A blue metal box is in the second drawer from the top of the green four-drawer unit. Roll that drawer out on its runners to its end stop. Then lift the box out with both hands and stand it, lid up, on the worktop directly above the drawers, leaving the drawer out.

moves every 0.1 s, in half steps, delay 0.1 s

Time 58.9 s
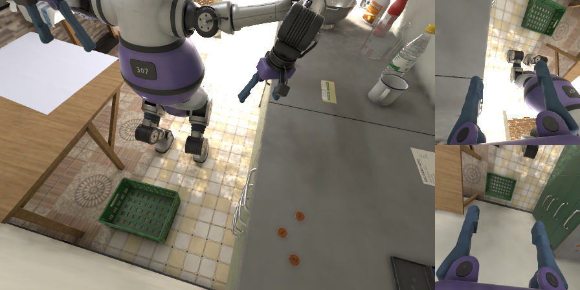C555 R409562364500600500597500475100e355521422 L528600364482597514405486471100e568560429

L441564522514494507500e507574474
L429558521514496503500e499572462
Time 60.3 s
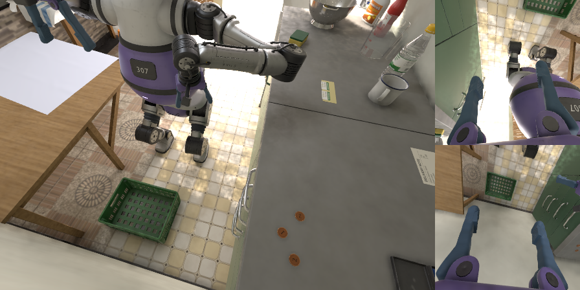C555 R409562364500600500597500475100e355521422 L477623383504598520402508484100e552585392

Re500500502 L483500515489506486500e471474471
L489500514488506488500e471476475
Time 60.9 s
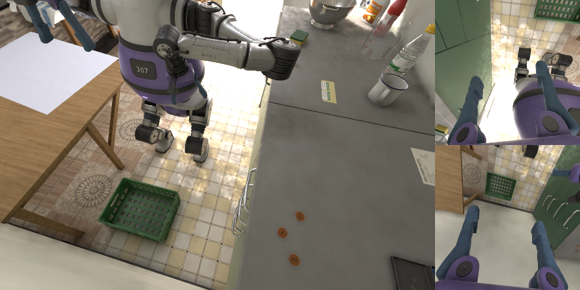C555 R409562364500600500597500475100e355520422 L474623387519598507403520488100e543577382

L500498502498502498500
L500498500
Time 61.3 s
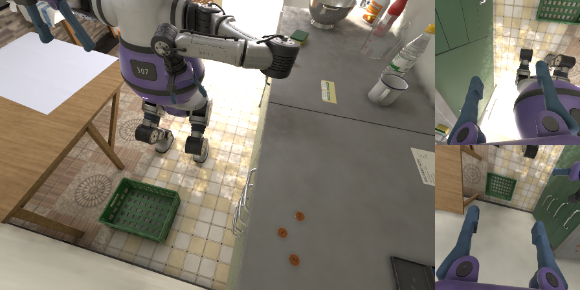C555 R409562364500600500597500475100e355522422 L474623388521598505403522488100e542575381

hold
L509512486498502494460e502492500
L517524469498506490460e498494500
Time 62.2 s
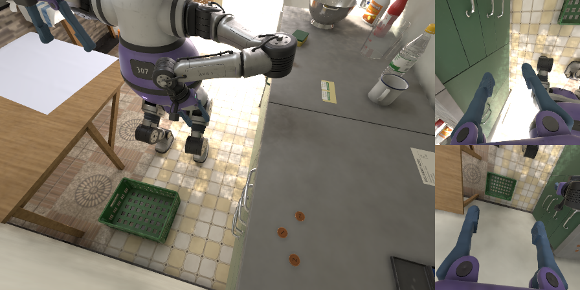C555 R409562364500600500597500475100e355521422 L485639367543590498410543499045e538574379

L541558424495516476500
L539558421495516476500
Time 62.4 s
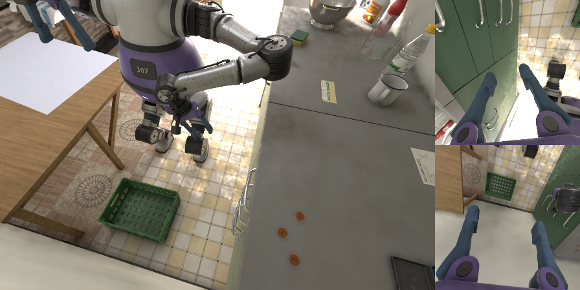C555 R409563364500600500597500475100e355522422 L490645359551586494414552503045e536576377

L539556421493514476500
L539556423493514476500
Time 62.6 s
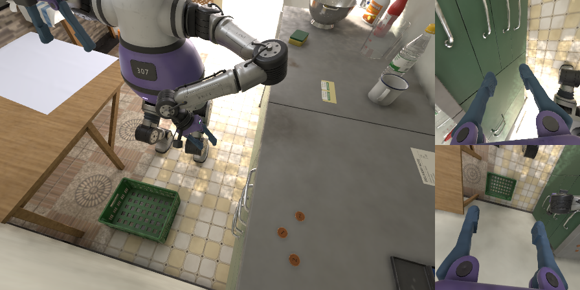C555 R409562364500600500597500475100e355522422 L493650352557582491418557506045e534577376

L539558423495514476500
L539558421495514476500
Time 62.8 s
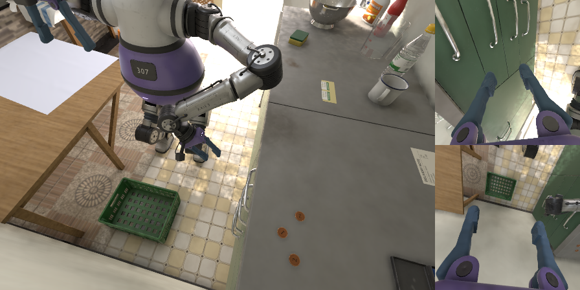C555 R409562364500600500597500475100e355522422 L497656344564576486425565508045e531580374

L541558424495516478500
L543558428495514480500
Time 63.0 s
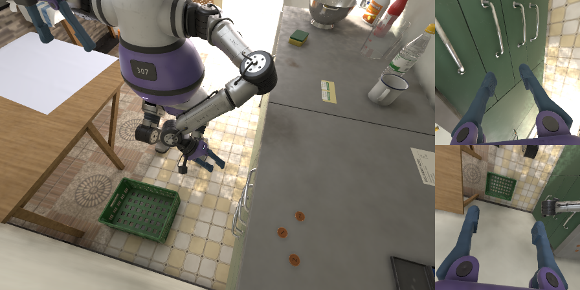C555 R409562364500600500597500475100e355522422 L503664333571567481433574512045e525585371

L552560438495510484500
L560560448496508490500
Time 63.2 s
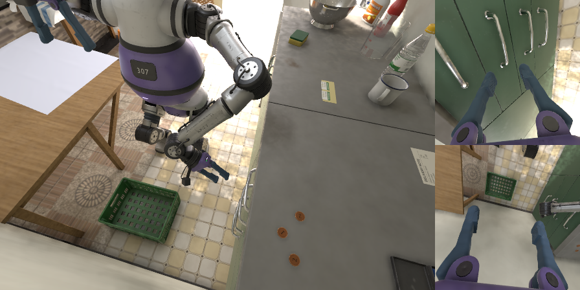C555 R409562364500600500597500475100e355522422 L508671325575562477440579514045e522590370

L566558460498506496500e514542513
L565552472
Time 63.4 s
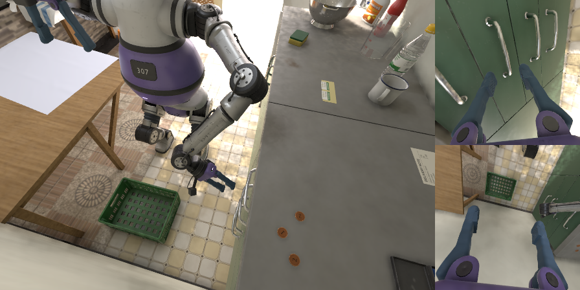C555 R409562364500600500597500475100e355522422 L514676321577559475443581514045e522592370

L555542480
L541532486
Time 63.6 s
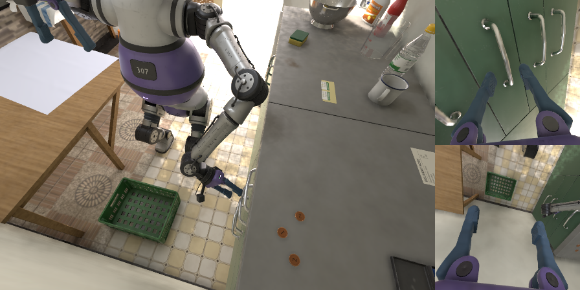C555 R409562364500600500597500475100e355521422 L521682318577558474443581515045e524596372

L532526489
L526522491500500500500
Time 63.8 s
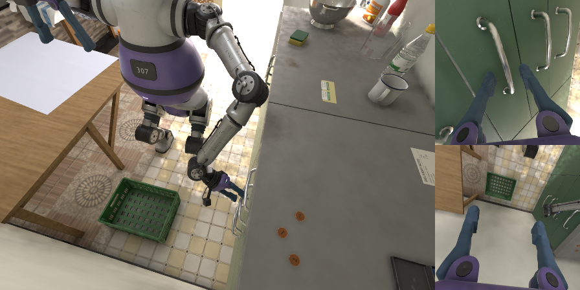C555 R409562364500600500597500475100e355521422 L527686316577559474443581515045e525599373

L514512495
L504504498
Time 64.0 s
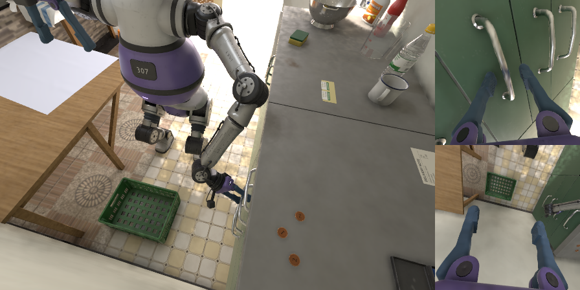C555 R409562364500600500597500475100e355521422 L529688315577558474443581515045e525600373

L500500500
L500500500500500500460
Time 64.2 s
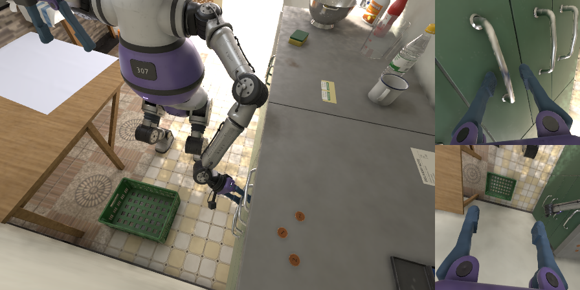C555 R409562364500600500597500475100e355521422 L530688315577559474443581515045e525600373

L500500500500500500460
L500500500500500500460
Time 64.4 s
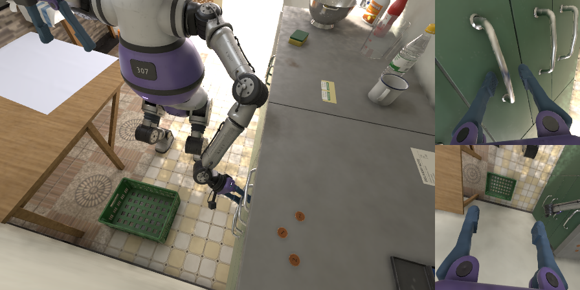C555 R409562364500600500597500475100e355521422 L530688315577558474443581515021e525600373

L500500500500500500479
hold
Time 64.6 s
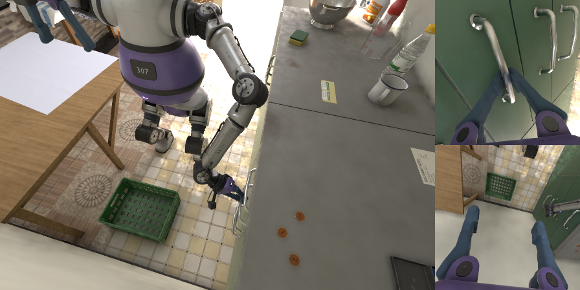C555 R409562364500600500597500475100e355521422 L530688315577558474444581516001e525600373

hold
hold
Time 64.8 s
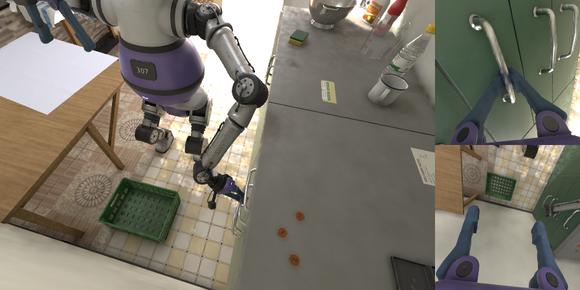C555 R409562364500600500597500475100e355521422 L530688315577558474444581516001e525600373

hold
L480500505
L458500510496498502500
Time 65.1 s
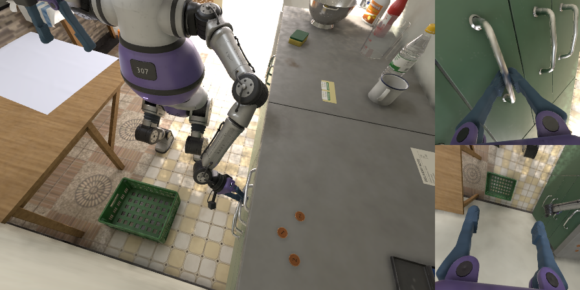C555 R409562364500600500597500475100e355521422 L529688315577558474444581516001e525600373

L433500517496500504500
L413500523
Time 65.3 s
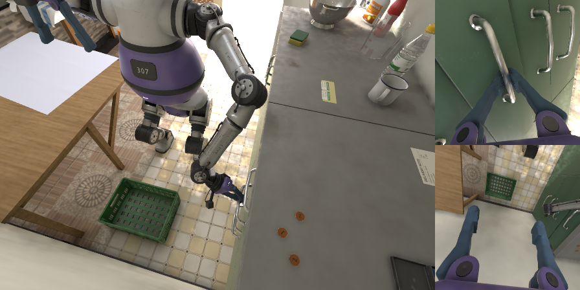C555 R409562364500600500597500475100e355521422 L524688316577558473444581516001e523601372

L399500524494504508500e464504487
L397502524492506510500e462500487
